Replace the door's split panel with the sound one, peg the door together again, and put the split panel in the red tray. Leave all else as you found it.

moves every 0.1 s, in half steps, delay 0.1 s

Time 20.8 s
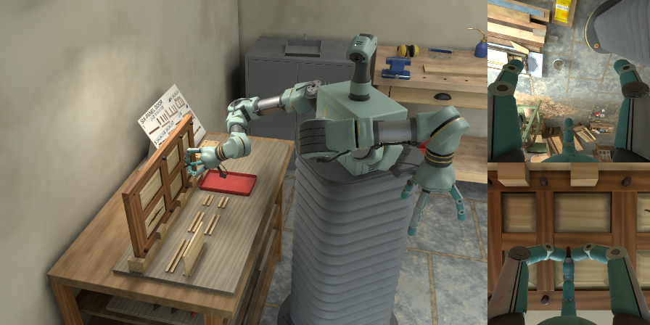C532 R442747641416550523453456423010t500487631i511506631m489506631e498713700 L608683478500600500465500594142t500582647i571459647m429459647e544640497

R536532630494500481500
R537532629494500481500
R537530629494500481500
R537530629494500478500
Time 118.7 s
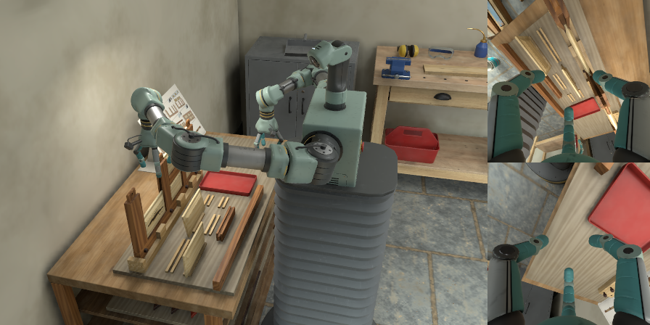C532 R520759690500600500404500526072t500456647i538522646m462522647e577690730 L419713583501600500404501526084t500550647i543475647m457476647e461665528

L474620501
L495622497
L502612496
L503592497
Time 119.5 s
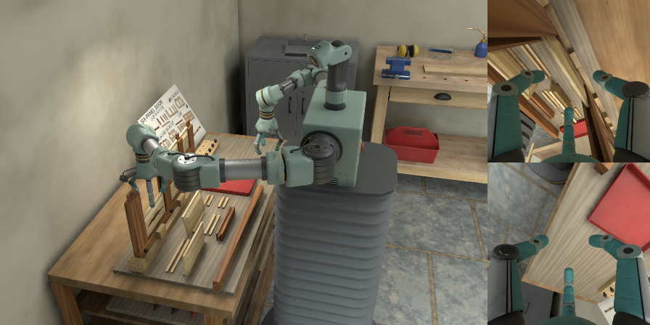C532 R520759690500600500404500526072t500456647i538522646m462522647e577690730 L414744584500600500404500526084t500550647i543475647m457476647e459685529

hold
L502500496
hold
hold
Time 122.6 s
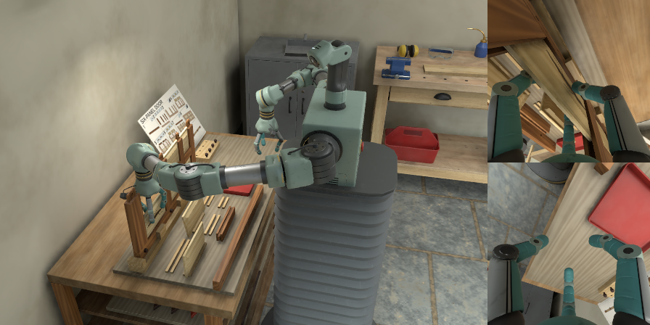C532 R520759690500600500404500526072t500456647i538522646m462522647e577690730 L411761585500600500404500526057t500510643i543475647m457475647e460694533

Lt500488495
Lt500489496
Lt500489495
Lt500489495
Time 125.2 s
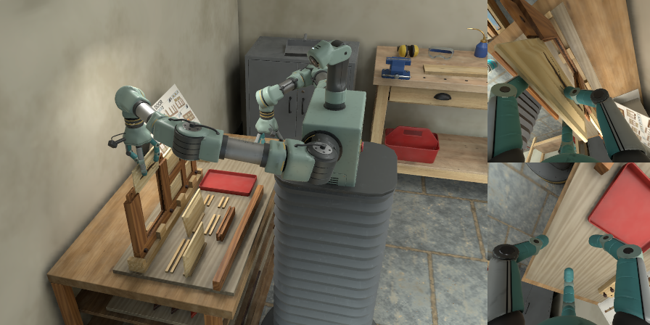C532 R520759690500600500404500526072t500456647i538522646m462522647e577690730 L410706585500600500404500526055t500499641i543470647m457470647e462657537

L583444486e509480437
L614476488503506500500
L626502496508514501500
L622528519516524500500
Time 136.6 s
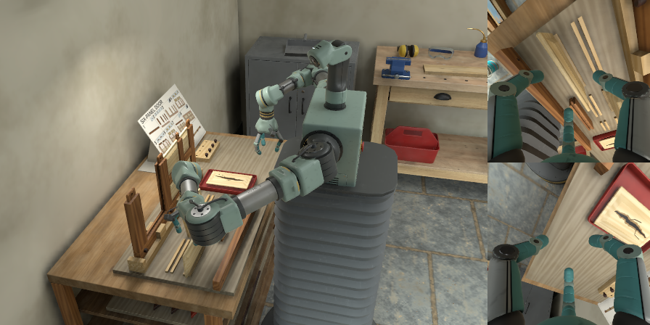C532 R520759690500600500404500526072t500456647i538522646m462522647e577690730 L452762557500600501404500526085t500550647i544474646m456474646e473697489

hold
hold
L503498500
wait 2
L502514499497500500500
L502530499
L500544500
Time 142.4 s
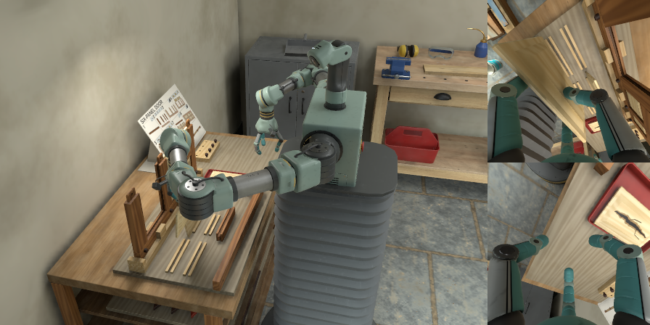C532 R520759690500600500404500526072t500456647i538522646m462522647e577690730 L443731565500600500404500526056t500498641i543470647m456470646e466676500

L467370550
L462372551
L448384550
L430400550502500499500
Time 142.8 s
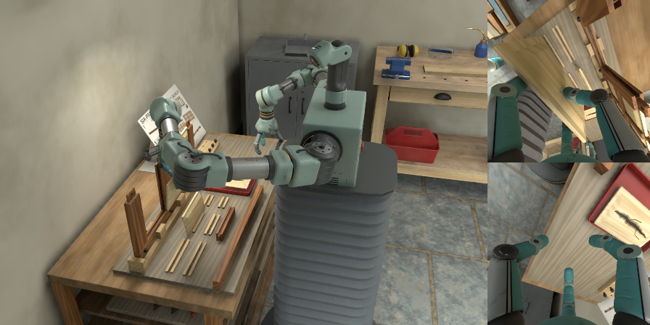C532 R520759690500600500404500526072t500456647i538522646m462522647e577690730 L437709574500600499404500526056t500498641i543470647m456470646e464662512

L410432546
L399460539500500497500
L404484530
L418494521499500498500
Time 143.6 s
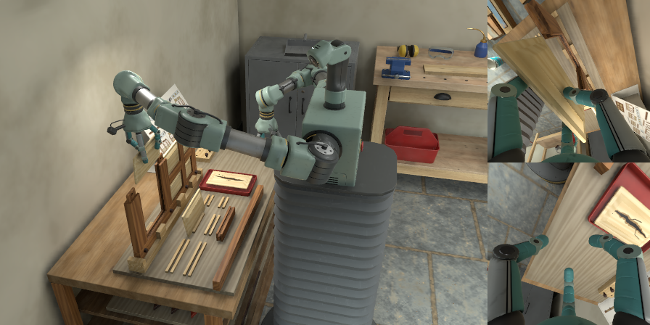C532 R520760690500600500404500526072t500456647i538522646m462522647e577690730 L411698585504600499404504527056t500498641i543470647m456470646e464653542

hold
hold
hold
hold
hold
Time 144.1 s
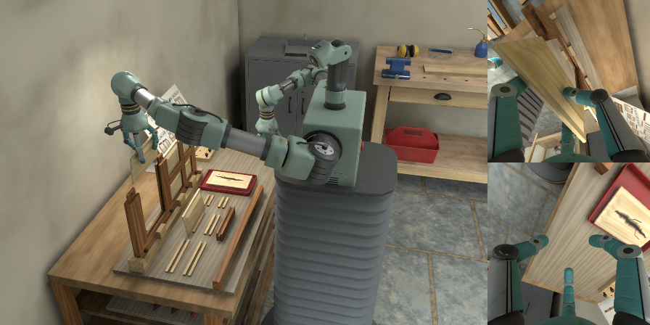C532 R520759690500600500404500526072t500456647i538522646m462522647e577690730 L410699585503600499404503527056t500498641i543470647m456470646e464654543

hold
L506498495
L508498493
hold
hold
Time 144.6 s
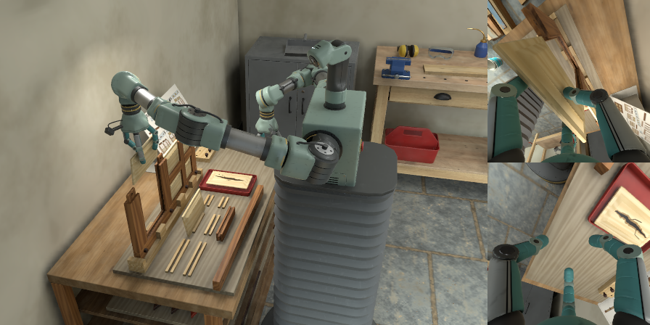C532 R520759690500600500404500526072t500456647i538522646m462522647e577690730 L411699585503600499404503526056t500498641i543470647m456470646e464654542

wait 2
L506500498
L506504498499498498500
L505510496
L505512496
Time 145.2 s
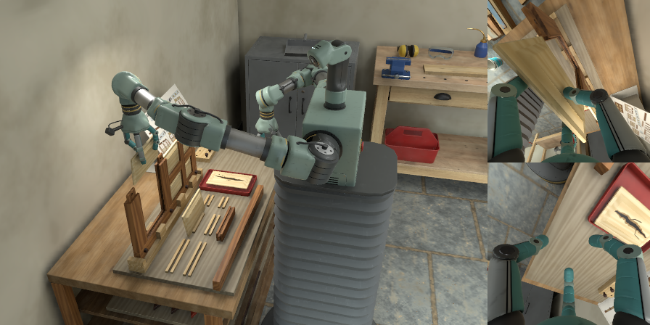C532 R520759690500600500404500526072t500456647i538522646m462522647e577690730 L411700585503600499404504526056t500498641i543470647m456470646e463654542

L505512496
L505510496
L505510496
L505512496
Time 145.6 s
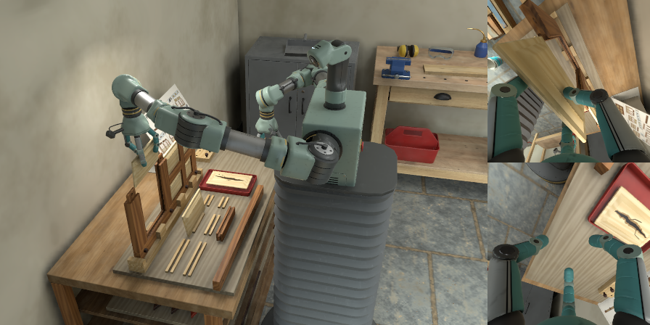C532 R520759690500600500404500526072t500456647i538522646m462522647e577690730 L411702585504600499403504526056t500498641i543470647m456470646e463656541

L505512496
L505512496
L503512497
L503512497
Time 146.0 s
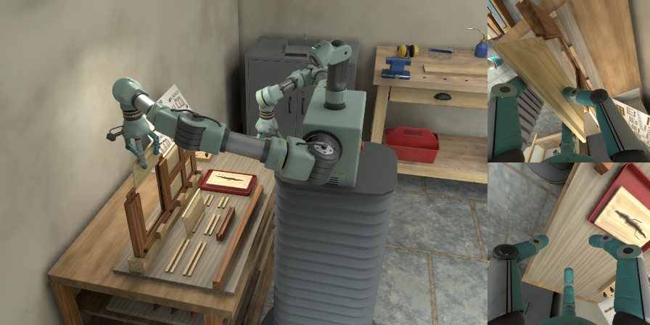C532 R520759690500600500404500526072t500456647i538522646m462522647e577690730 L411705585504600499403504526056t500498641i543470647m456470646e462657540

L503512497
L505510496
L505510496
L505510496
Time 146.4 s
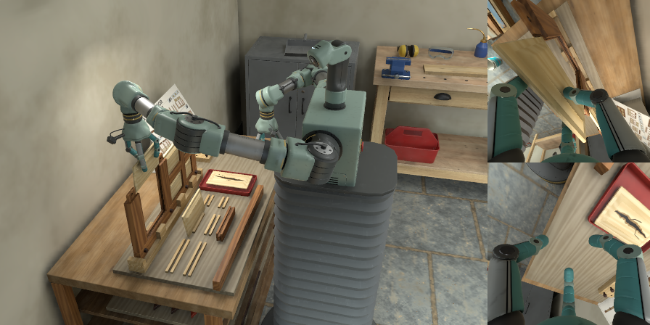C532 R520759690500600500404500526072t500456647i538522646m462522647e577690730 L411707585504600499403504526056t500498641i543470647m456470646e462659540

L505512496
L505508496
hold
hold
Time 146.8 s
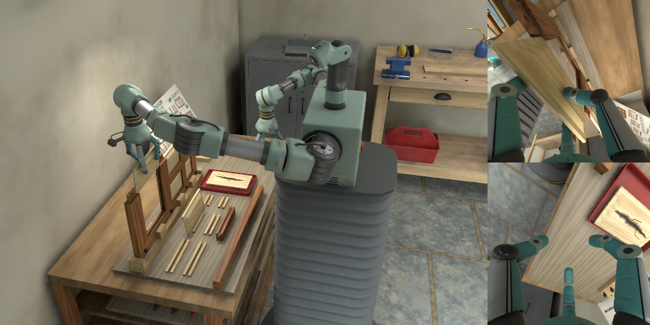C532 R520759690500600500404500526072t500456647i538522646m462522647e577690730 L411709585504600499403504526056t500498641i543470647m456470646e462660539

hold
L500516497500500494500
L496536498498500489500
L494558500497500487500
L496568498497500487500
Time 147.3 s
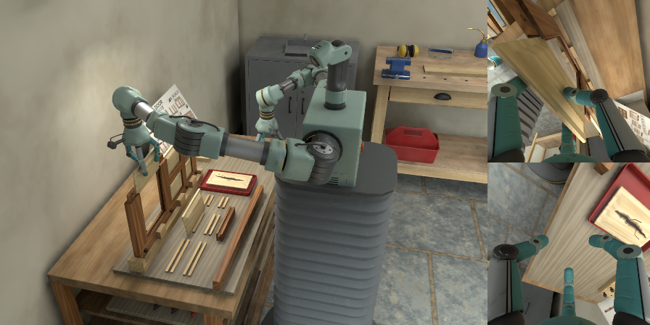C532 R520759690500600500404500526072t500456647i538522646m462522647e577690730 L410713585508600498404508526056t500498641i543470647m456470646e461663544

L500578497
L503582497
L505586496
L505586496
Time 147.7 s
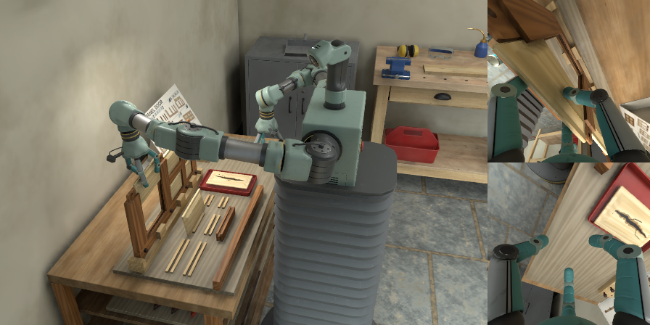C532 R520760690500600500404500526072t500456647i538522646m462522647e577690730 L409727585512599497404513526056t500498641i543470647m456470646e460672546

L505588496
Re494504500 L506588498e499568508
L506588498
L505586496
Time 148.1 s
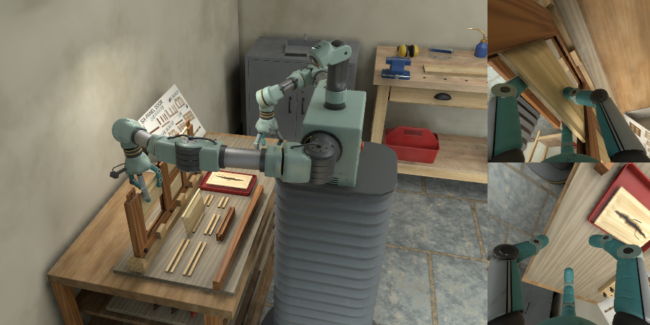C532 R520759690500600500404500526072t500456647i538522646m462522647e577690730 L409742585512599497404513526056t500498641i543470647m456470646e460682545

L505576496
L505564496
L506548498
L506536498
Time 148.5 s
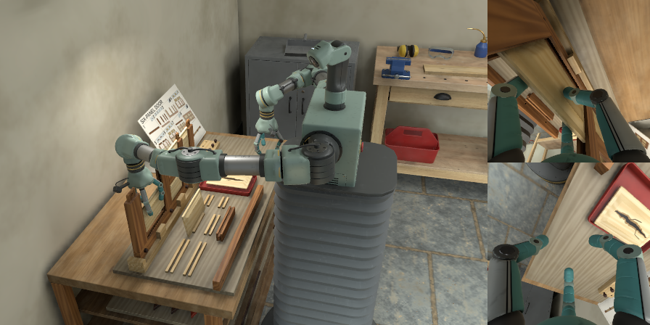C532 R520759690500600500404500526072t500456647i538522646m462522647e577690730 L409756585512599497404513526056t500498641i543470647m456470646e460690546

L506528498
L505522496
L505514496
hold
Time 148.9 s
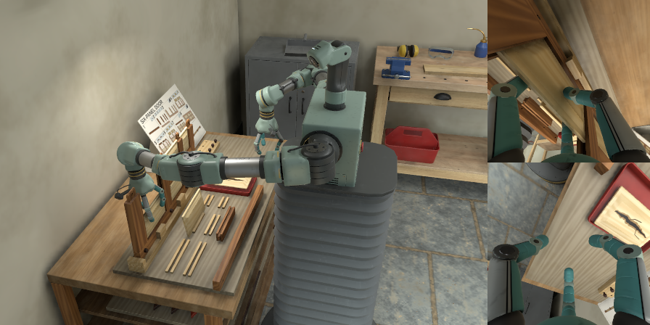C532 R520759690500600500404500526072t500456647i538522646m462522647e577690730 L409761585512599497404513526056t500498641i543470647m456469646e461693547

hold
hold
Lt500509505
Lt500506499
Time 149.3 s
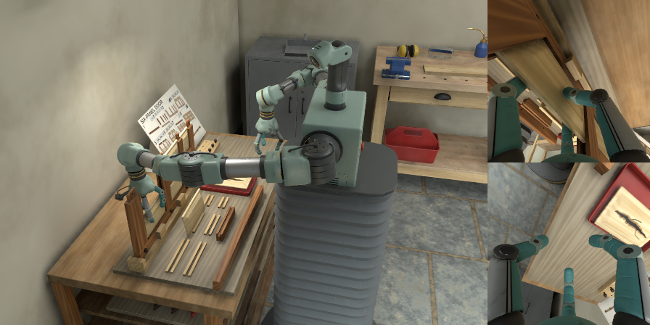C532 R520759690500600500404500526072t500456647i538522646m462522647e577691730 L409761585512599497404512526056t500498641i543470647m456469646e461693548

Lt500506499
Lt500506499
Lt500506499
Lt500509502
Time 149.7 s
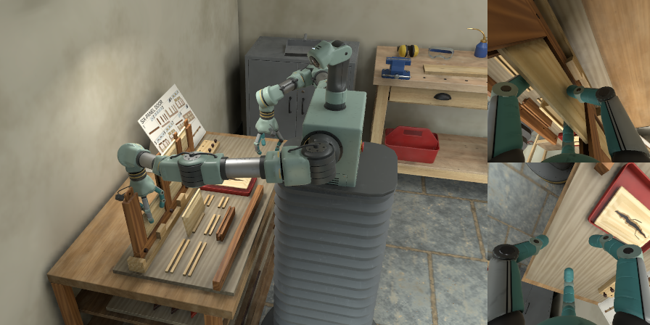C532 R520759690500600500404500526072t500456647i538522646m462522647e577691730 L410762585512599497404513526057t500507641i543474647m456473646e461693548

Lt500511503
hold
hold
hold
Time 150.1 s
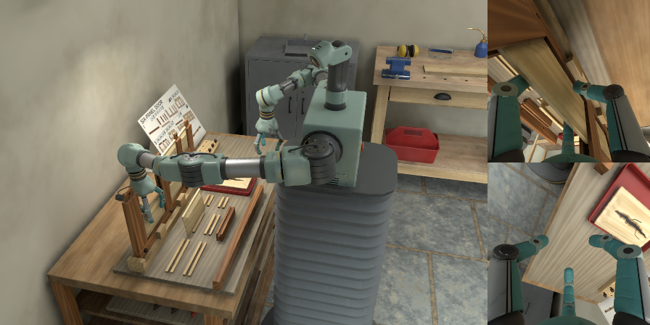C532 R520759690500600500404500526072t500456647i538522646m462522647e577691730 L410762585512599497404513525064t500518644i543474647m456473646e461693548

L509500495t500505501i499502500m501502500
L513496494t500501500i500501500m500501500
L515486493t500499500i501499500m499499500
L513466494t500499499i502498500m498498500
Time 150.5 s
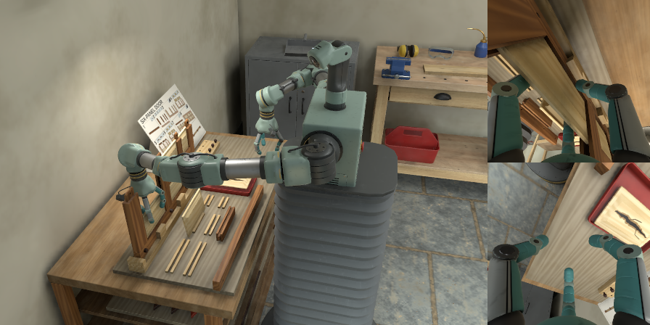C532 R520760690500600500404500526072t500456647i538522646m462522647e577691730 L411762585512599497404513526066t500521645i543474647m457474646e460693545

L512436495t500502500i504497500m496497500
L509408495t500521502i510495500m490495500
L507382496t500528502i508496499m492497500
L506370495i504499499m496499500
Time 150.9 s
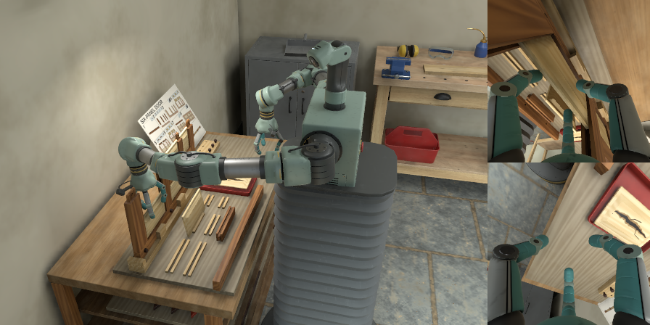C532 R520759690500600500404500526072t500456647i538522646m462522647e577690730 L412751585512599497404512525082t500531646i549471647m451470646e459685541

L505362496t500513500i499501499m502502500
L505360496i496503500m504503500
L510360496i495503500m506504500
L519366494500500500500i494504500m506504500
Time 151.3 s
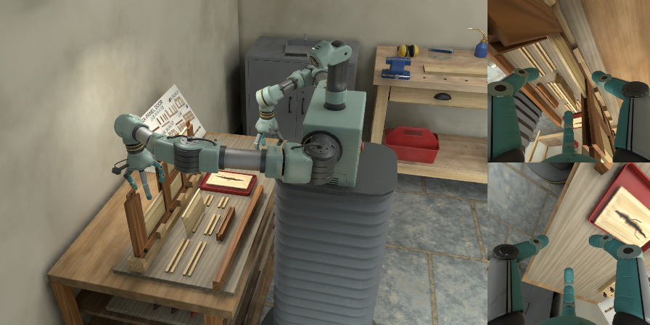C532 R520759690500600500404500526072t500456647i538522646m462522647e577691730 L412728584512599497404512526093t500549646i549471646m451471646e460670541

L539400490501500504500i495503500m505503500
L562438486501500507500
L579468482502502509500e504494410
L596488480504502510500e504514404
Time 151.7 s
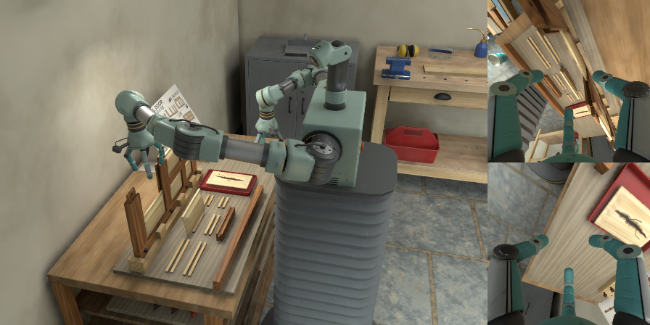C532 R520760690500600500404500526072t500456647i538522646m462522647e577691730 L419712584509600497404509526085t500550646i544474646m456475646e461662531

L612502483505500512500
L623522492505500512500
L626540505504500510500
L618562520
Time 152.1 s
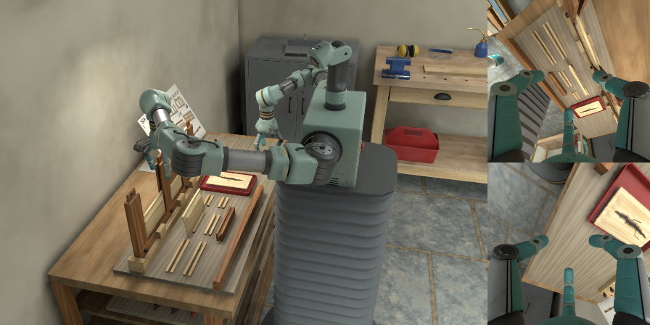C532 R520759690500600500404500526072t500456647i538522646m462522647e577691730 L437714581501600500404501526085t500550646i544475646m456475646e462667516

L607578535
L599586541
L595590545
L595590545
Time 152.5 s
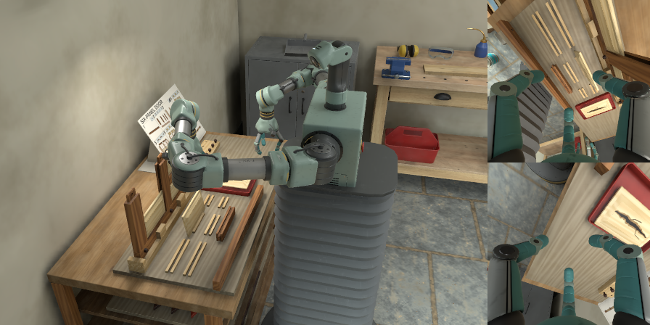C532 R520759690500600500404500526072t500456647i538522646m462522647e577691730 L454727587499600500404499526085t500550646i544475646m456475646e461678518

L595590545
L593590544e498584552
L590592543
L577602537
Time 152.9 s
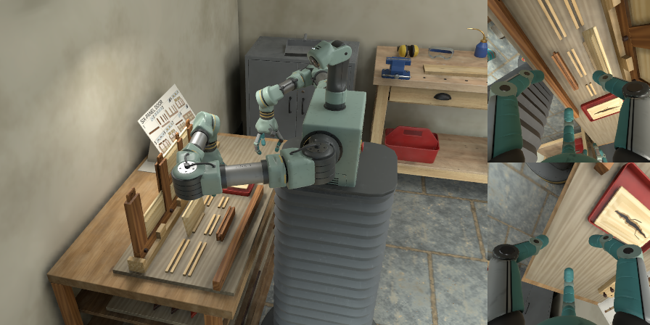C532 R520759690500600500404500526072t500456647i538522646m462522647e577690730 L470743595500600500404500526085t500550646i544475646m456475646e460692527

L556614528
L534618515
L518614506
L507600499
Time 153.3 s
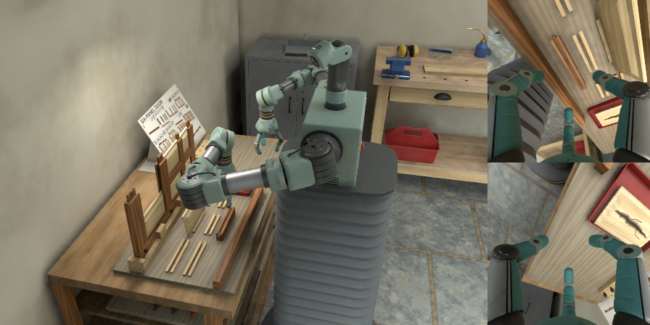C532 R520760690500600500404500526072t500456647i538522646m462522647e577691730 L479762600500600500404500526085t500550646i544475646m456475646e462706532

L503584497
L502562496
L503542497
L500524497
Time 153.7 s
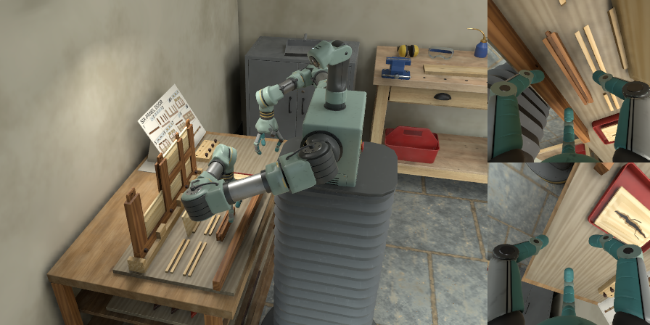C532 R520759690500600500404500526072t500456647i538522646m462522647e577691730 L479776600500600500404500526085t500550646i544475646m456475646e465714531

hold
hold
hold
hold
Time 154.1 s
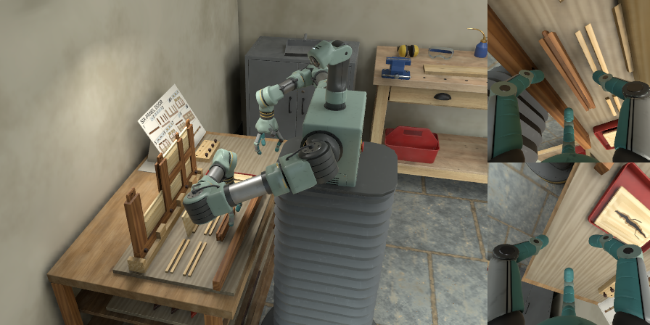C532 R520759690500600500404500526072t500456647i538522646m462522647e577691730 L479778600500600500404500526085t500550646i544475646m456475646e465715531

hold
hold
L499496498
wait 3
L498510501
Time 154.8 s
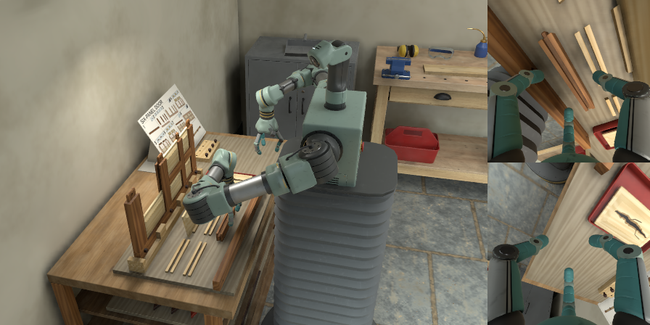C532 R520759690500600500404500526072t500456647i538522646m462522647e577691730 L479778600500600500404500526085t500550646i544475646m456475646e465714531

L494524502
L491538502
L491540502
L490536501
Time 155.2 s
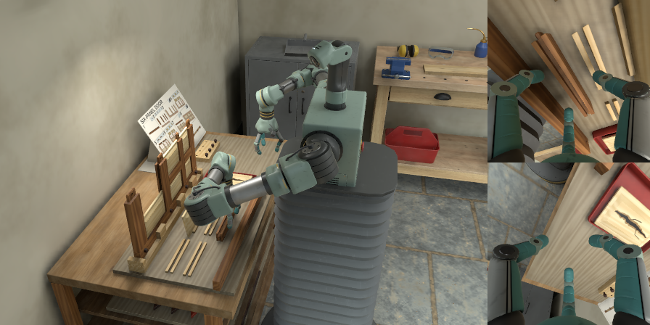C532 R520759690500600500404500526072t500456647i538522646m462522647e577691730 L477783601500600500404500526085t500550646i544475646m456475646e466717531

L489526502
hold
hold
hold
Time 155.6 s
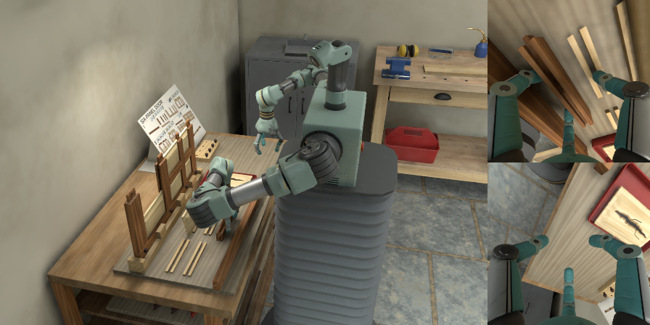C532 R520759690500600500404500526072t500456647i538522646m462522647e577691730 L476787601500600500404500526085t500550646i544475646m456475646e467719532

L502498499
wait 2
Lt500489501
Lt500495503
Lt500488500
Lt500487499
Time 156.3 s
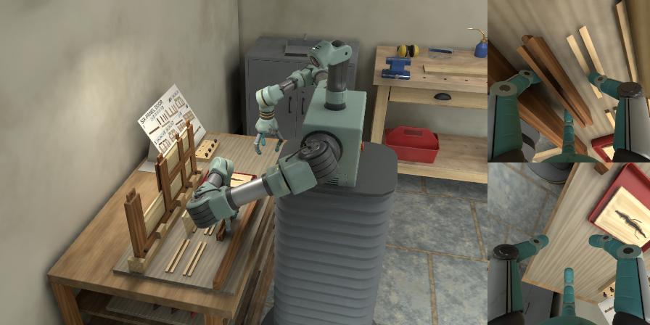C532 R520759690500600500404500526072t500456647i538522646m462522647e577691730 L476787601500600500404500526080t500542648i544475646m456475646e467719532

Lt500485498
Lt500488499
Lt500488498
Lt500489498
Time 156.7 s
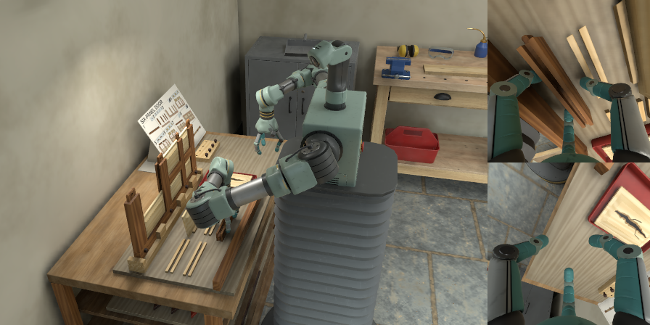C532 R520759690500600500404500526072t500456647i538522646m462522647e577691730 L476787601500600500404500526068t500525646i544475646m456475646e467719532

Lt500489498
Lt500489497
Lt500489497
Lt500489497
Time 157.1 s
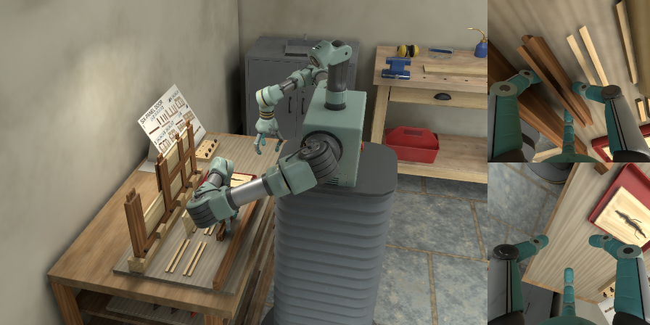C532 R520759690500600500404500526072t500456647i538522646m462522647e577691730 L476787601500600500404500526060t500512643i544474646m456474646e467719532

Lt500491498
Lt500492499
L500498497t500492499
L499498498t500491498
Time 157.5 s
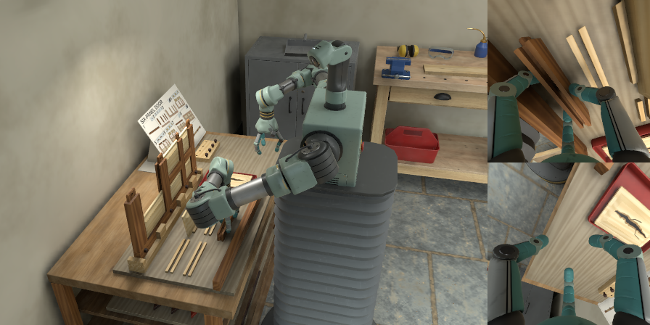C532 R520759690500600500404500526072t500456647i538522646m462522647e577691730 L476787601500600500404500526059t500508645i544472646m456472646e467719532

L496498498t500490496
L494500500i499504500m501504500
L494490500
L496474498
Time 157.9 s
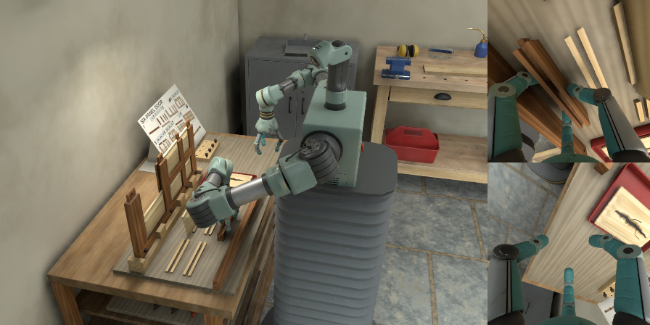C532 R520759690500600500404500526072t500456647i538522646m462522647e577691730 L475787601500600500404500526059t500506645i544470646m456470646e467719532

L499448498
L500422497
L502400499
L500390497
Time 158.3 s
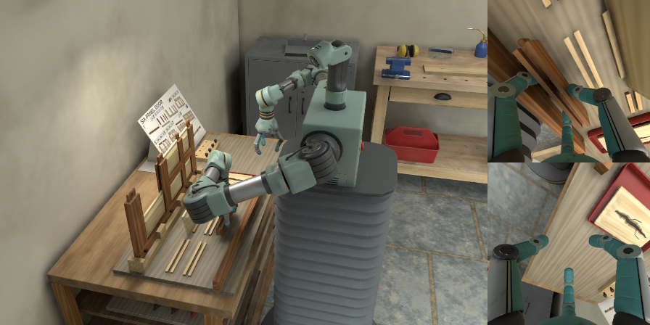C532 R520759690500600500404500526072t500456647i538522646m462522647e577691730 L474776602500600500404500526059t500506645i544470646m456470646e464712532

L500384497
L498380494e482430500
L488376489
L475376480
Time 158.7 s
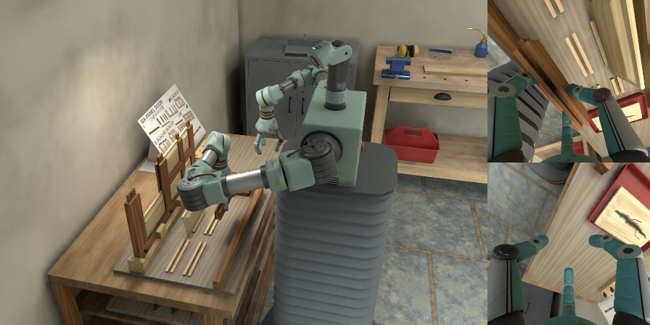C532 R520759690500600500404500526072t500456647i538522646m462522647e577690730 L473756601500600500404500526059t500506645i544470646m456470646e461700532

L455380470
L439388460
L424398452
L417406447
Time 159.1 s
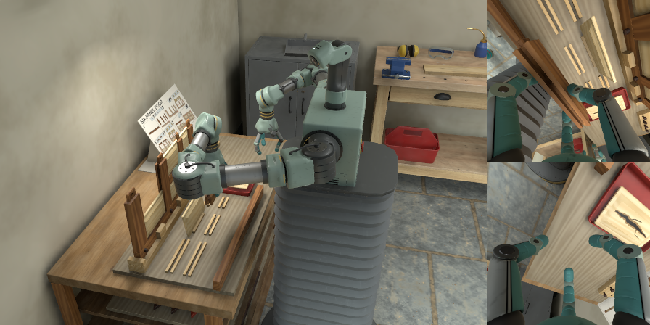C532 R520759690500600500404500526072t500456647i538522646m462522647e577690730 L464738596500600500404500526059t500506645i544470646m456470646e460686526

L412410444
L411412442
L409412444
L409414447
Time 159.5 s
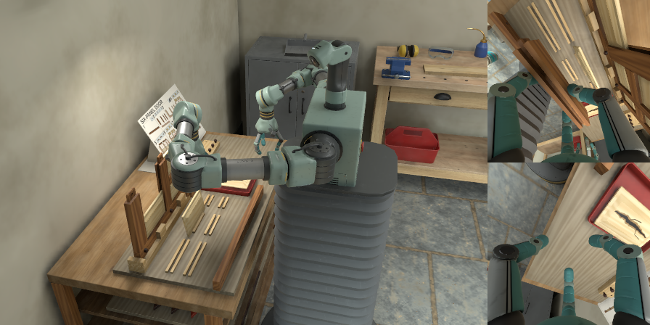C532 R520759690500600500404500526072t500456647i538522646m462522647e577690730 L448723587500600500404500526059t500506645i544470646m456470646e461673518

L404420453
L393432465
L388450483500500500500
L387472500
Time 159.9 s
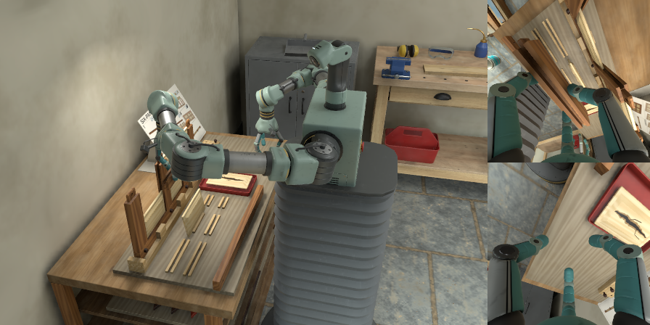C532 R520759690500600500404500526072t500456647i538522646m462522647e577690730 L431711581501600500404501526059t500506645i544470646m456470646e462663519

L397488512
L412498518498500501500
L434500515498500501500
L454500511
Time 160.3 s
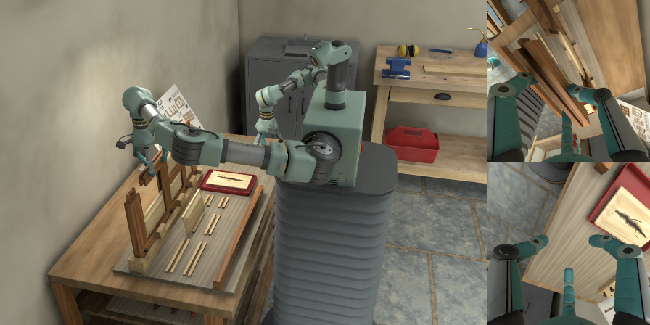C532 R520760690500600500404500526072t500456647i538522646m462522647e577690730 L414710584502600500404502526059t500506645i544470646m456470646e461661532

L473498505
L487498500
L496498498500500500500
hold
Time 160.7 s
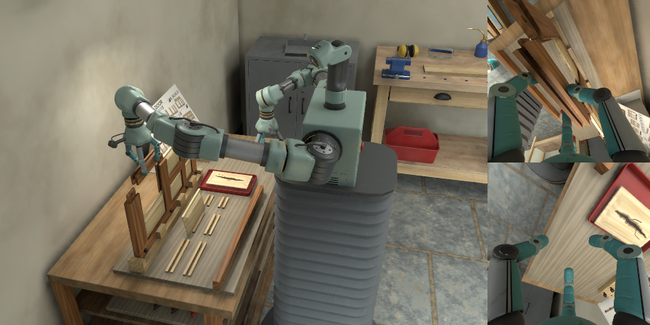C532 R520759690500600500404500526072t500456647i538522646m462522647e577690730 L410710585502600500404502526059t500506645i544470646m456470646e461661537

hold
hold
hold
L504502499500500503500
L504504499501500504500
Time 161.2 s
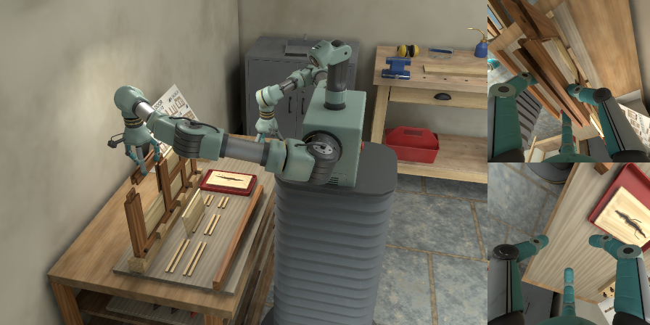C532 R520759690500600500404500526072t500456647i538522646m462522647e577690730 L410710585502600499404502526059t500506645i544470646m456470646e461661537

L504508499
L503510497503500500500
L503512497503500500500
L503512497
